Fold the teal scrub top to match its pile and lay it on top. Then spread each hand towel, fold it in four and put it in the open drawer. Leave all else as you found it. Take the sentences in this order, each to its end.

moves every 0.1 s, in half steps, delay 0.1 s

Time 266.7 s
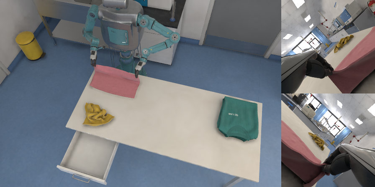C559 R377934591495594467487466407000t515539625i521550625m503548625e349926688 L477933560486594469539534586000t512449622i522448626m504430623e560877619

R486496448528500496500 L484496448526500490500
R486502450526500496500 L484504450526500488500t509478487i496522488m500502500
R485512452526500496500 L485512452524500488500
R485518452526500496500 L487520452524500488500t510481489e458510452
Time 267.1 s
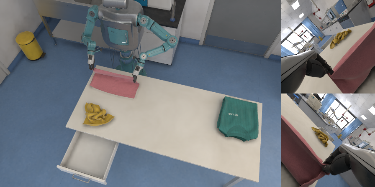C559 R374934581498599486486486402000t515539625i521550626m503548625e349924669 L474934550494599487541515590000t509441618i521458623m504427624e553880609

R485524454524502497500 L487526454522500491500m500505499
R486526456524502497500 L487526454522500491500
R487530460522500497500 L487528460520500489500
R487530462518500498500 L487528462517500492500
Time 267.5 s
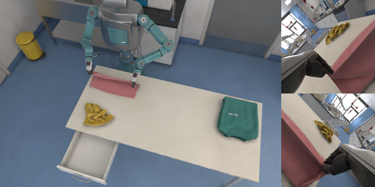C559 R372939573500600502486502401000t515539625i521550626m503548625e351921660 L472939542500600502541498591000t509441618i521458623m504427624e546882602

R488532466516500498500 L490530463515500493500
R488532468516500498500 L490532465513500493500
R488534468514500499500 L490534467513500493500
R491534469514502499500 L491532469513500493500
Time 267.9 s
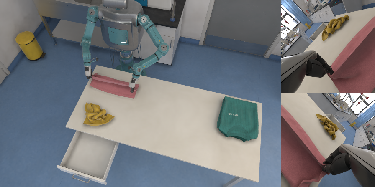C559 R370945566502599515486515402000t515539625i521550626m503548625e353917651 L469946535506599513541486590000t509441618i521458623m504427624e535884595

R492534473512502499500e501476469 L491530471513500495500
R491532478510500498500e496476474 L492528475511500495500
R491528479510500498500t505536481e503482477 L493526477507500496500
R494528483508500498500e511486477 L493526479507500496500
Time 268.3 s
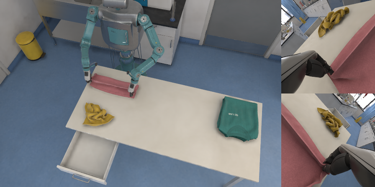C559 R368952561504597525486525404000t515540625i521550626m503548625e354911642 L467952529510597523540475588000t509441618i521458623m504427624e523887590

R495520487506500501500e509490484 L496520484505500497500
R497510495
hold
hold
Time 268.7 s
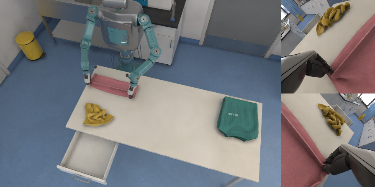C559 R368955559504596527486528405000t515540625i521550626m503548625e356910640 L467955527511596525539473588000t509441618i521458623m504427624e520887589

hold
R498502499494500501500t505535482i497476487m502490494 L500502498494500501500t510483491i497516491
R498502499488500503500t503521490i498488494m501500498 L500502498489500505500t508497498i499502498m500503500
R498502499484500502500t501496498i500510501m500516501 L501502498485500507500t505521505i501484503m500500501
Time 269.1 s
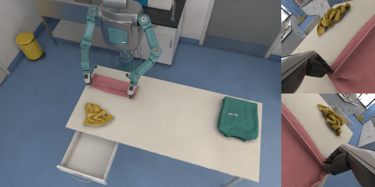C559 R367955559503597523486523404000t515540624i521551626m504549625e355911642 L467955527510597521540477589000t508442619i521458623m504427624e521888589

R499502496482500502500t500480500i500521500m500519501 L501502496483500508500t504533506i501469503m500499502
R498502492480500503500t500477501i500520500m500523501 L498502492483500508500t505534506i501467503
R498504492480500503500t500481501i500517499m500514500 L496502493483500508500t509538503i500470501
R498502490482500502500t500493500i500507499 L496502491483500508500t505517501i499489500
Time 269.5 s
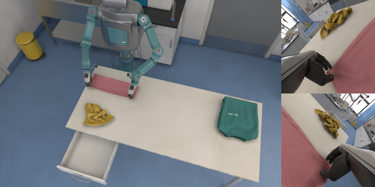C559 R367956557502599511486512402033t515522625i521571626m504571626e354914645 L466956525505599511540488591029t512472624i521429625m504426626e525889591

R497502488482500502500 L496504491481500508500t502506500i500499500
R496502484480500503500 L494502485481500508500t499498501i500503501
R496502482480500503500 L494502483483502508500t499497500
R496500481482500502500 L493498479485502507500
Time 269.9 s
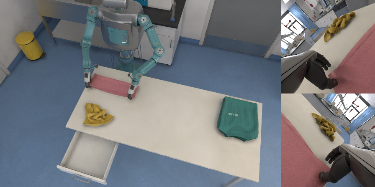C559 R366956553500600496486496401041t515519624i521575625m504575625e354917650 L465956522498600497541504591041t515482625i521425625m504426626e527892594

R495498479486500503500 L493498477487500505500e496502499
R494494475488500503500 L492494475489500505500
R494490473490500500500 L492490473489500505500
R492484475 L493484477
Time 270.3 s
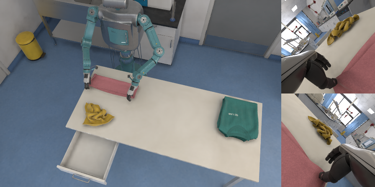C559 R365955549498599488486488402041t515519624i521575625m504575625e354917650 L464955517495599489541512590040t515481624i521426626m504426626e526892594

R496474481498500500500 L494474483
R498460492502500501500 L496460493504500499500
R501450506506500501500 L501450504507500496500
R504440519510500498500 L506442517509500496500
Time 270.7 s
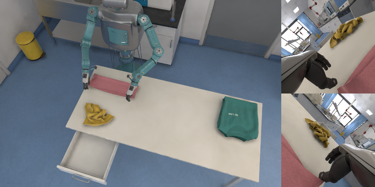C559 R364947546498599488486488402041t515519624i521575625m504575625e353914646 L462947514495599490541511591040t515481624i521426626m504426626e526889592

R509436529510500498500 L509436529509500496500
R512432536510500498500 L510430537509500496500
R511432540510500500500 L512432542509500496500
R512436542512500499500 L512436542509500496500e532464505
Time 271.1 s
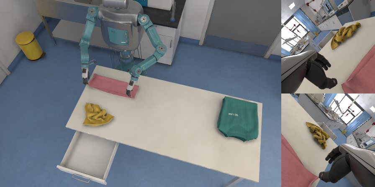C559 R366935552499600494486494401041t515519624i521575625m504575625e351913646 L464935521498600495541506591040t515481624i521426626m504426626e530884592

R512442542510500498500 L512444542509500496500e528466504
R510456537506500499500 L510456535
R508470527 L508472527
R505486513 L503486514
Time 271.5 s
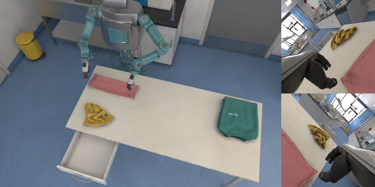C559 R368924561500600499486499401041t515519624i521575625m504575625e349911645 L467924529500600499541501591040t515481624i521426626m504426626e536878593

R501496504502500500500 L501494504
R500500500
hold
hold
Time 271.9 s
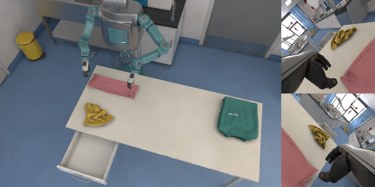C559 R369923562500600500486500401041t515519624i521575625m504575625e349911645 L467923530500600500541500591040t515481624i521426626m504426626e538877594

B500497502
B498489509
B497477520
B496464530
B495454538
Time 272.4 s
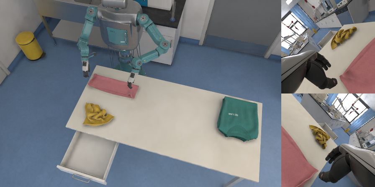C559 R368923562500600500490500401041t515519624i521575625m504575625e343911643 L468923534500600500537500593040t515481624i521426626m504426626e534877603

B494446544
B494441549
B494438552
B495437552
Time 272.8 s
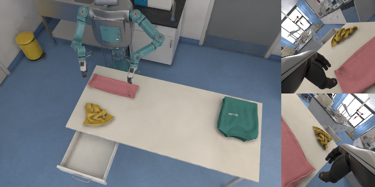C559 R363923561500600500504500400041t515519624i521575625m504575625e326911638 L465923547500600500524500597040t515481624i521426626m504426626e521877626

B495439551
B495444547
B495451541
B495460533
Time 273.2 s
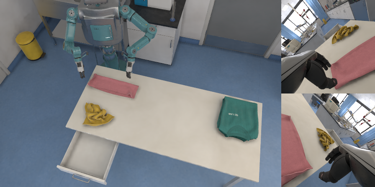C559 R357923559500600500519500402041t515519624i521575625m504575625e310911631 L461923561500600499509501600040t515481624i521426626m504426626e505877646

B496471525
B498483515
B500494506
B501496505
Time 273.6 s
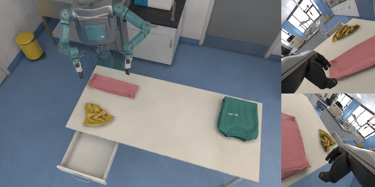C559 R355923559500600500525500403041t515519624i521575625m504575625e305911628 L458923567500600499503501600040t515481624i521426626m504426626e499877653

B503490512
B505481522
B506473531
B508466538
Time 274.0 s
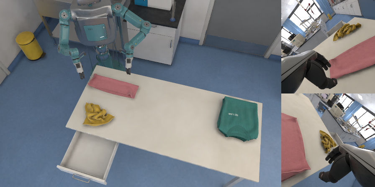C559 R357923556500600500528500404041t515519624i521575625m504575625e304911623 L460923569500600500499500600040t515481624i521426626m504426626e497877656

B510460545
B512455552
B513450559
B515446564
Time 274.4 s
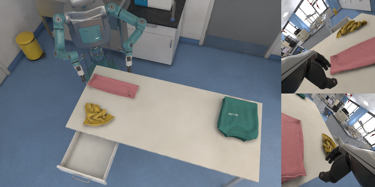C559 R361923547500600500543500410041t515519624i521575625m504575625e298911602 L460923575500600500483500599040t515481624i521426626m504426626e481877669

B517442569
B518438573
B519436576
B520434578
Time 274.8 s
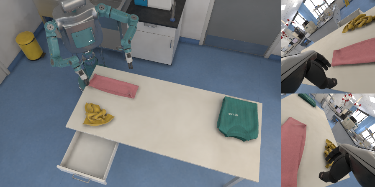C559 R369923536500600500561500421041t515519624i521575625m504575625e296911576 L460923585500600500463500593040t515481624i521426626m504426626e460877681

B520432580
B520432580
B520432580
B520433579
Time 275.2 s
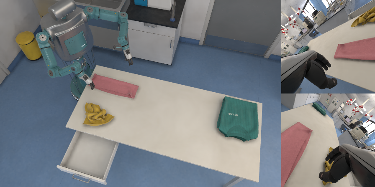C559 R379923527500600500577500436041t515519624i521575625m504575625e299911554 L458923594500600500444501583040t515481624i521426626m504426626e441877688

B519435577
B519438574
B518441570
B516444566
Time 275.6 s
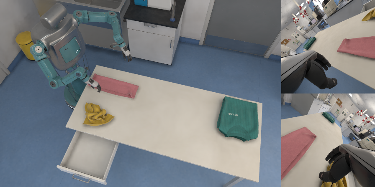C559 R395923519500600500591500458041t515519624i521575625m504575625e311911521 L453923604501600500424501565040t515481624i521426626m504426626e409877690

B514449561
B512454554
B511459547
B509465541
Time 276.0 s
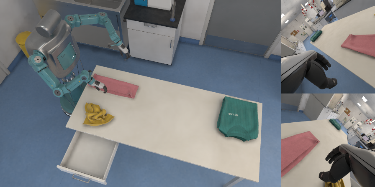C559 R405923516500600500596500473041t515519624i521575625m504575625e320911507 L449923610501600500415501552040t515481624i521426626m504426626e394877688

B507472534
B505479525
B503486516
B501493508
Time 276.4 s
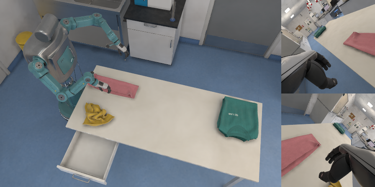C559 R412923515500600500599500484041t515519624i521575625m504575625e328911497 L445923613500600500410500543040t515481624i521426626m504426626e383877685

hold
hold
hold
hold
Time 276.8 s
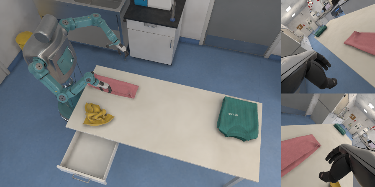C559 R412923516500600500599500485041t515519624i521575625m504575625e329911496 L445923614500600500409500542040t515481624i521426626m504426626e381877685

R498502500 L496500499m500499500
R484506512501494496500t500494500i500506500m500506500 L478506493497504497500t500506500i500494500m500494500
R468512522502490491500t500491500i500509500m500509500 L456514486494510493500t500510500i500490500m500490500
R459516526502488489500i500508500 L444516480492512492500
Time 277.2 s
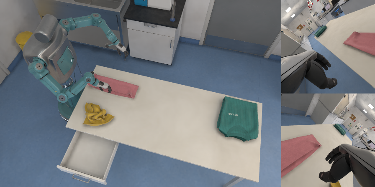C559 R411924517501600500599499487043t515518624i521576625m504576625e328912496 L443924613501600499409501542043t515482624i521424626m504424626e381877685

R459516528502488489500t500495500 L442516481492512492500m500495499
R461516527502488489500 L445516482492512492500
R461516527502488489500 L445518482492514494500
R459516528502488489500 L445516482492512494500
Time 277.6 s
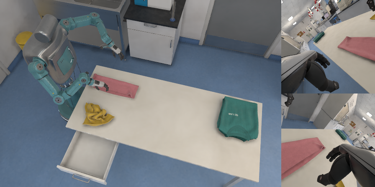C559 R402927523510599502599490496059t515510624i521584625m504584625e315919495 L430927608508599493415511551060t515490624i521416626m504416625e374880692

R459518526502488489500 L444516480492512494500
R461518525502488489500 L444518480494512491500
R461518527502488489500 L445518482494512491500
R461516527502488489500 L445516482492512492500
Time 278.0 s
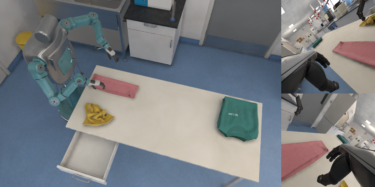C559 R394931529518598504598482505059t515510624i521584625m504584625e304923494 L418931604513598487420518558060t515491624i521416626m504416625e370883695

R459516528502488489500 L445516482492512494500
R459516528502486489500 L444518480492514494500
R461518525502486489500 L444518480492514492500
R461518525504488489500 L445518482492512492500
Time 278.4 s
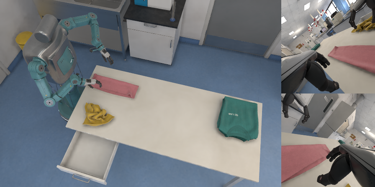C559 R386934535526596507595474514059t515510624i521584625m504584625e292924493 L407934600517596480427526563060t515491624i521416626m504416625e366887697

R461518527504488489500 L445516482492512492500e482516504
R461518527502488489500 L444518480494512493500e486516503
R461516525502488489500 L444518480494512493500
R461516525502488489500 L444518480492512492500
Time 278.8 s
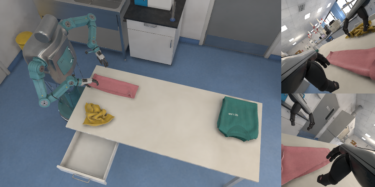C559 R378938540533594511591466522059t515510624i521584625m504584625e281924492 L395938596521594473435534568060t515491624i521416626m504416625e362891698

R459516528502488489500 L445516482492512492500
R461518527502488489500 L445516482492512492500
R461518527502488489500 L445516482492512492500
R461518525502488489500 L445518482492512494500
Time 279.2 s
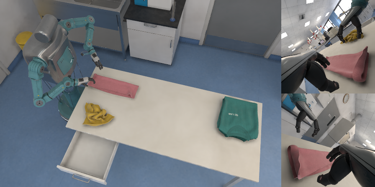C559 R371941545538591515587459528059t515509624i521584625m504584625e273923492 L385940592524591467442541571060t515491624i521416626m504416625e358895698

R461516525502488489500 L445518482494512493500
R461518525502486489500 L446518482494512491500
R463516525502488491500 L449516483492512492500
R475510516501492494500 L469510489495508495500
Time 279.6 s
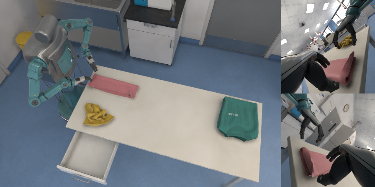C559 R362944552544587520580451536059t515509624i521584625m504584625e261919492 L372944587526588459452548573060t515491624i521416626m504416625e350902697

R491504506 L488504494
hold
hold
hold
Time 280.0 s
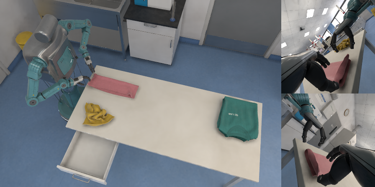C559 R360945553545586521578450538059t515509624i521584625m504584625e260919492 L370945586526586457455550574060t515491624i521416626m504416625e349903697

R516502500496502511500 L507500496507498504500
R533504499491502523500 L512500489515496511500
R541504499488502527500 L515502486517494512500
R537506500488502527500 L513506487519496512500
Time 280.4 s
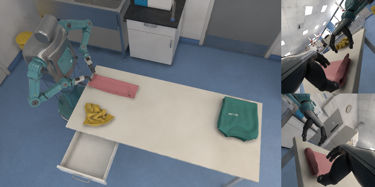C559 R364946553537591517583460539059t515509624i521584625m504584625e271923492 L371945585523590463451543576060t515491624i521416626m504416625e354904693

R531510501488502527500 L511508487519496512500e541504464
R531512499488502527500 L509508488519496512500
R531514499488502527500 L509510488517494512500
R529514500488502527500 L509512488517494512500
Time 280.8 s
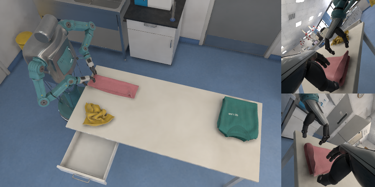C559 R370949553518598508589480540059t515509624i521584625m504584625e287926496 L373947583516596477445528579060t515491624i521416626m504416625e362905685

R524518498489502525500 L509518488517494512500
R524524498490504521500 L510526490517494512500
R522528497490506519500 L508530490517494512500
R518526498492504518500 L504530493517494512500
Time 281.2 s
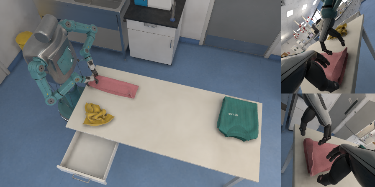C559 R374953552502600501592497539059t515509624i521584625m504584625e296927499 L375951581509599488441515579060t515491624i521416626m504416625e365907679

R510522500494502512500 L501526496510496508500
R504520501497502505500 L500520498505498505500
R500516500499500502500 L496512501
R500512500500500502500 L494508501
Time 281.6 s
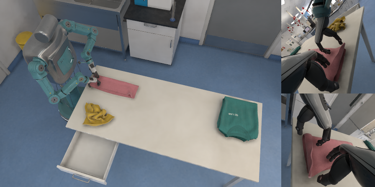C559 R376958552493600497593508537059t515509624i521584625m504584625e302927502 L375957580502600497438504578060t515491624i521416626m504416625e366909674

R500506500 L490504502
L489502505
Rm501501500 L485500507
L483500508500500498500
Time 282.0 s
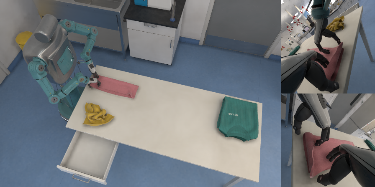C559 R376959552492600497593508537059t515509624i521584625m504584625e301927502 L373958581502600497438504578060t515491624i521416626m504416625e365910675

L481500508
Ri500501500 L479502509498500499500
L480502511
Ri500501501 L480502511498500499500e493500512
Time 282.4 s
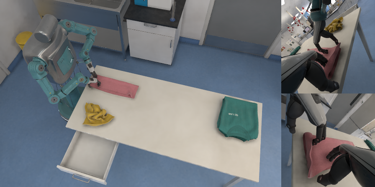C559 R376959552492600497593508537060t515509624i521584625m504584625e301927502 L369958583503600496438506578060t515491624i521416626m504416625e362911678

L481502508497500497500
L482504510495500497500
L480504511495500497500
L478506511495500497500
